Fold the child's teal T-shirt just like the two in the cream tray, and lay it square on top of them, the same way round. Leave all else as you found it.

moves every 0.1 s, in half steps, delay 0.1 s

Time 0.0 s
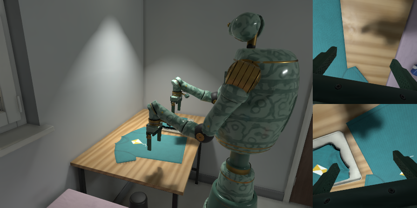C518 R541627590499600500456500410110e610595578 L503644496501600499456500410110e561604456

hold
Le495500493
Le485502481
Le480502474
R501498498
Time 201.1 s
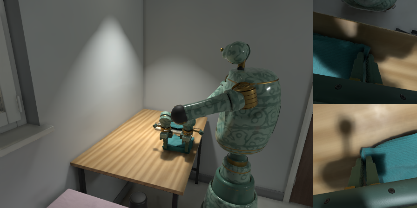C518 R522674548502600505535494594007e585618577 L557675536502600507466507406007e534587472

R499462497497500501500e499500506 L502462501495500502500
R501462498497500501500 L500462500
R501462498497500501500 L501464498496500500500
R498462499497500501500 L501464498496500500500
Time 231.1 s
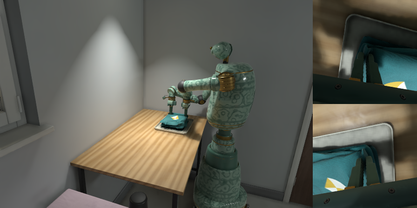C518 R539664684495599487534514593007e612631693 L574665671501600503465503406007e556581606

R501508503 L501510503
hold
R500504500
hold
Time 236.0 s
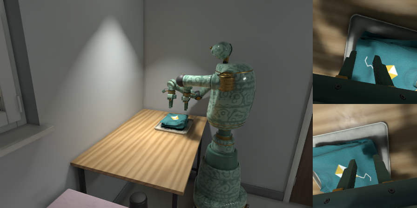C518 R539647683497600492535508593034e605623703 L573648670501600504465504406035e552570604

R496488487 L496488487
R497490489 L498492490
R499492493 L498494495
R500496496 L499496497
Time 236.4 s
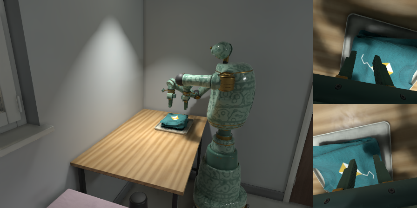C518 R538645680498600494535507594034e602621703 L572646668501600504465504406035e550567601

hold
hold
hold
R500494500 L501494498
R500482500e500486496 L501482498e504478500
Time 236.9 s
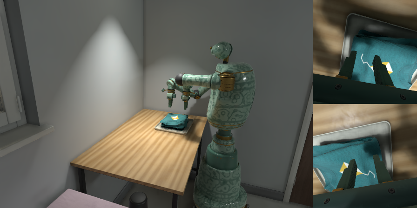C518 R538645680498600493535507594034e602621703 L572646667501600504465504406035e550567601

R500466500e504470488 L500468500e509462500
R503452499e504458484 L502454501e512450499
R503446499e502450492 L504446497e510446498
R501448498e502450496 L501446498e510448498
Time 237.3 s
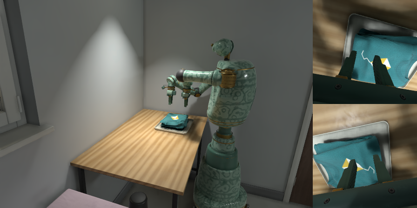C518 R538637680497600493535507594034e602615702 L572638667501600504465504406035e551560601

R500452500e504452493 L500452500e510452498
R500456500e505456489 L500456500e510456498
R500454500e503454490 L501456498e508456497
R501458498e504458488 L501458498e507458499
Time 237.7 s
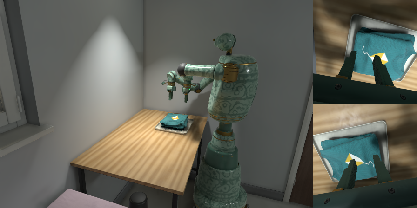C518 R537627680498600493534507594034e602605700 L572628667501600504465504406035e553549600

R501458498e505458491 L500458500e507458499
R502460501e505458491 L500458500e507460499
R502460501e505458487 L500460500e507462499
R500468500e507464477 L500466500e507466499
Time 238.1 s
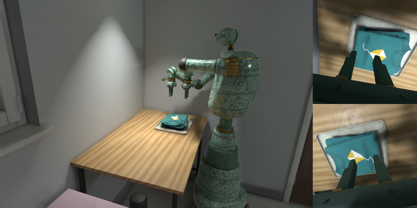C518 R537619680498600493535507594034e603596699 L572620667501600503465504406035e555540600

R501480498e506478480 L503482499e506480501
R501494498
L500500500
hold
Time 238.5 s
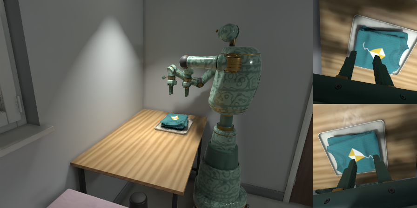C518 R538615680498600493535507594034e604591695 L572616667501600503465504406035e556536600

L500496500
hold
hold
hold
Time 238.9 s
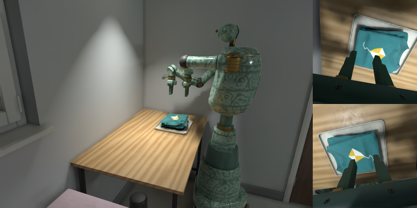C518 R538615680498600493535507594034e604591695 L572616667501600504465504406035e556536600

hold
hold
hold
hold
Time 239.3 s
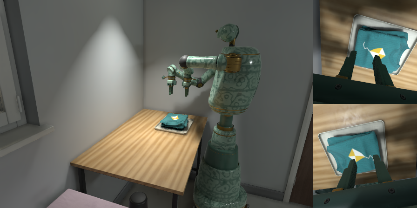C518 R537615680498600493535507594034e604591695 L572616667501600504465504406035e556536599

hold
hold
hold
hold
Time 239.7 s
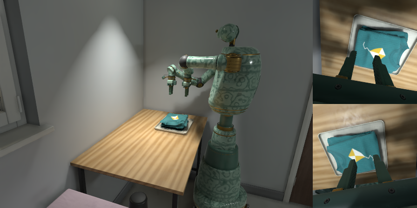C518 R537615680498600494535507594034e604591695 L572616667501600504465504406035e556536599

done
